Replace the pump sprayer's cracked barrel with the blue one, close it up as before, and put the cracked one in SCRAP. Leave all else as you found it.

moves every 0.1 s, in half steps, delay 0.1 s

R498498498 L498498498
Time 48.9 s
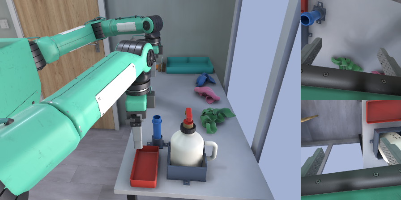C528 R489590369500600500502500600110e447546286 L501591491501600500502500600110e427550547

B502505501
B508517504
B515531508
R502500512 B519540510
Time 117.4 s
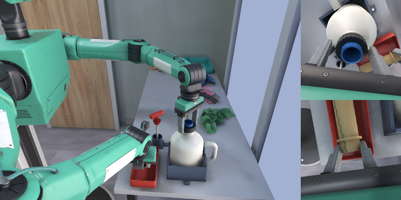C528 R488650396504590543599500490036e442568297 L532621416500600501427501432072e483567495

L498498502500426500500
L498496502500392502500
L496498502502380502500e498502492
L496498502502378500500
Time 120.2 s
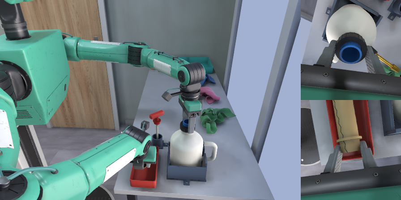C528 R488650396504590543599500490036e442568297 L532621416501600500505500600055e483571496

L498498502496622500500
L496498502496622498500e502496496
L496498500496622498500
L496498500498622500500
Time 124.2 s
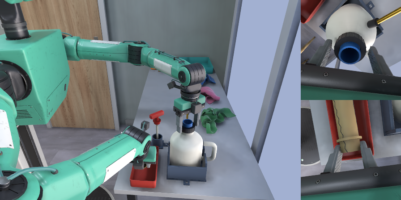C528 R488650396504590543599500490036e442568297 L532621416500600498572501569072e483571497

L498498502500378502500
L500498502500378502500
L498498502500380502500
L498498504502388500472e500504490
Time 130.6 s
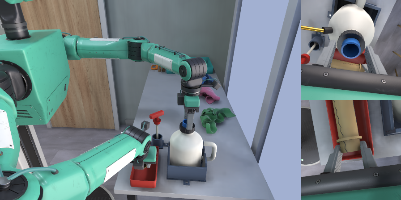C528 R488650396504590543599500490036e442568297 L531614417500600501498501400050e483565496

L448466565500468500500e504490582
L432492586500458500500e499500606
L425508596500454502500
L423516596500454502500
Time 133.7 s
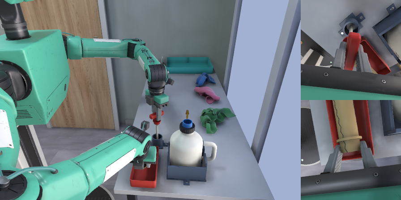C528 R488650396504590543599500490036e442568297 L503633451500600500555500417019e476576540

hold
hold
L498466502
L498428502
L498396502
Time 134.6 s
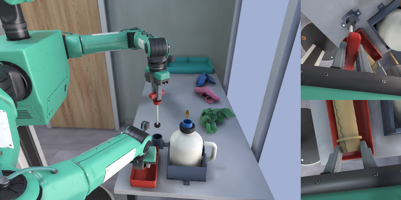C528 R488650396505590543599500490036e442567297 L504599450500600500558500418019e477558539

L525384469500478500500e509422450
L541396449500464500500e506408434
L554412433500452500500
L564432418500444500500
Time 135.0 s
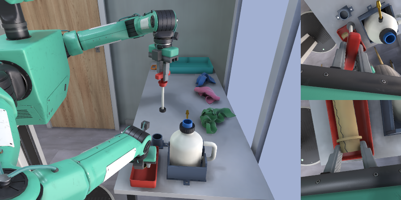C528 R488650396504590543599500490036e442567297 L512577440499600500576501435019e479542525

L570450412500438500500
L574464410500434498500
L572476414500436498500
L550500437500454498500
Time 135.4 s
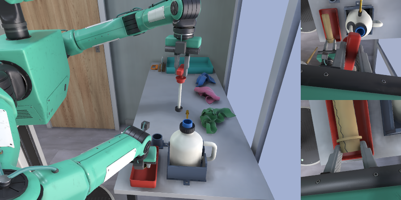C528 R488650396504590543599500490036e442567297 L528568421498600500597501476019e479536498

L529524465500472498500e494508440
L514524490
L504510502498496498500
hold
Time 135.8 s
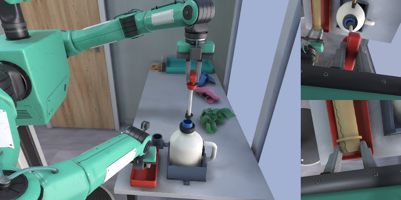C528 R488650396504590543600500490036e442567297 L533572416499600499599500489019e479537491

hold
L496498500
hold
hold
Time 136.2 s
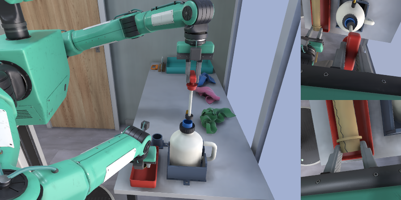C528 R488650396504590543599500490036e442567297 L532572416500600499599500489019e479537491

L496498504
hold
hold
hold
L492508504
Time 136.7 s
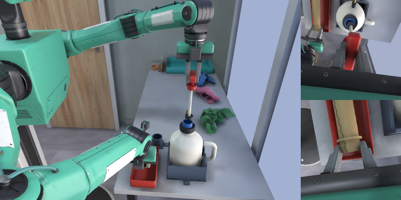C528 R488650396504590543599500490036e442567297 L532572416500600499599500489019e479537491

L490520506
L492524506
L494524504
L494532502
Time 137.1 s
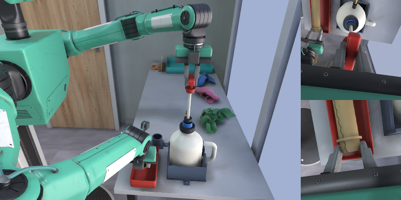C528 R488650396504590543599500490036e442567297 L531577416500600499599500489019e480540493

L496546502
L498564502
L496580502e508542504
L496588502e506546508
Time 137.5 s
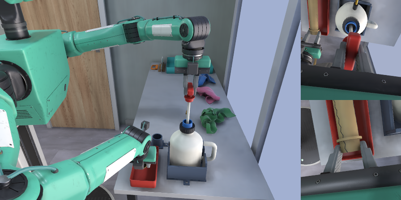C528 R488650396504590543599500490036e442567297 L531586416500600499599500489019e481545495

L496586504e506544504
L496572504
L496554502
L496536502
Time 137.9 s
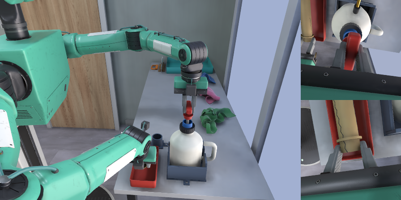C528 R488650396504590543599500490036e442567297 L531606416500600499599500489019e483555497

L496520502
L498508502
hold
hold
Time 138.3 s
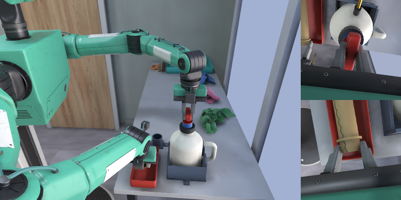C528 R488650396504590543599500490036e442567297 L531610416500600499599500489019e483557497

hold
R502526504 L498500502500500500536
R506552506 L498494502
R504564506502502500500 L498468502
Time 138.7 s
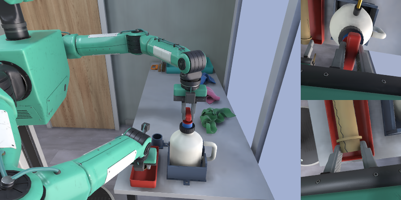C528 R489656396504590543600500490036e444570298 L531610416500600499599500489042e483557497

R500558504 L494436506
R498542502500500500500 L479422531e499460530
R498524502 L466426559e498458566
R498510502 L452446589
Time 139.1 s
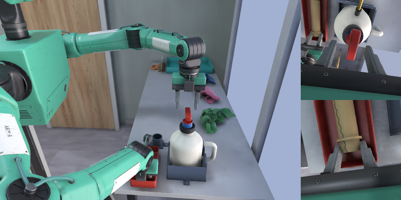C528 R489665396504590544599500490036e446574300 L528596422500600499599500489055e482549504

L441464606
R498498502 L435476614
L437478612e477492615
L445482594e475494597
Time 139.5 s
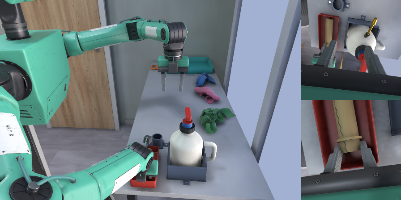C528 R489666397504590543599500490036e446575300 L515590444501600499599499489055e479547530

L458486571e478496571
L475494539
L490498514
hold
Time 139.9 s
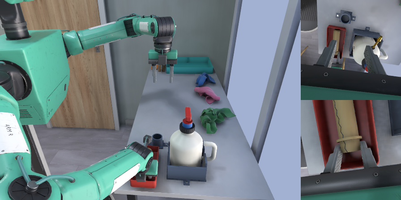C528 R489666397504590543599500490036e446575300 L510588454500600499599500489055e475546540

hold
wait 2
L498498504
R498496502 L498498504
hold
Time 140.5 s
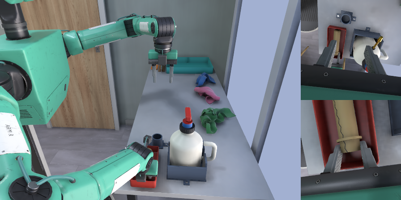C528 R489666397504590543599500490036e446575300 L510588454500600499599500489055e475546540

hold
hold
R496498502500500500518
hold
R498498502
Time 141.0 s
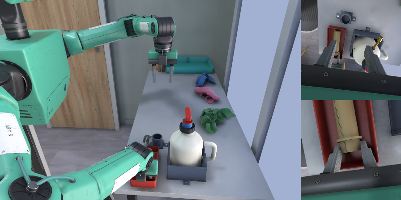C528 R489666397504590543599500490053e446575300 L510588454500600499599500489055e475546540

hold
R498480494
R495446476e477470481
R493408468500500498526
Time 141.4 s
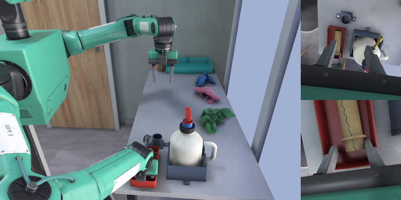C528 R489665396504590544599501490054e445574300 L510589454500600499599500489055e475546540

R493378472
R496374484
R498392494
R500428500e494472496 Le502502496
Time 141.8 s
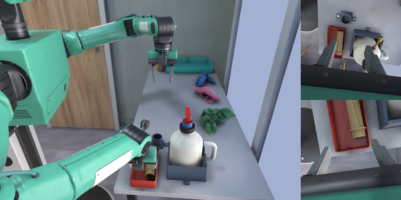C528 R488642390505590544599499489080e435565293 L510588454500600499599500489055e475546540

R498466502
hold
hold
hold
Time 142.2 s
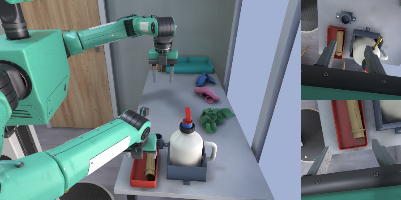C528 R488632390505590544599500489080e434561292 L510589454500600499599500489055e475546540

hold
hold
R500500502
hold
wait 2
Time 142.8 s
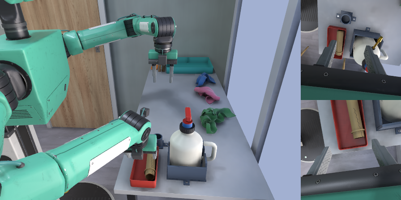C528 R489633390505590544599500489080e434561292 L510588454500600499599500489055e475546540

hold
hold
hold
hold
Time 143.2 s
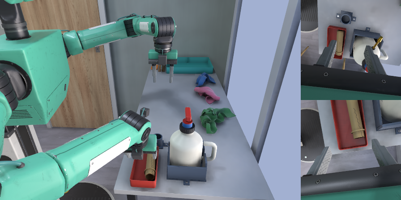C528 R489633390505590544599500489080e434561292 L510588454500600499599500489055e475546540

hold
hold
hold
hold
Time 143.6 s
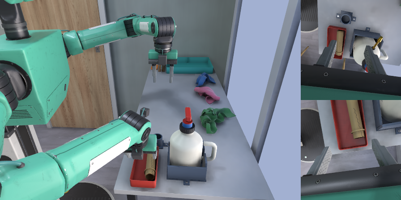C528 R489633390505590544599500489080e434561292 L510588454500600499599500489055e475546540

done
